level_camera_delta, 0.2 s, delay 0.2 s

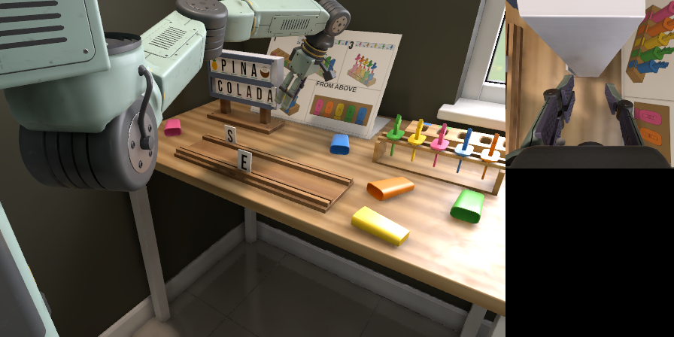R 97 319 1003, -36 89 27, 60 0 80, 46. Camera 426, -1 48 88, 100 2 0

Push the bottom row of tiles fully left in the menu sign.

R492500506
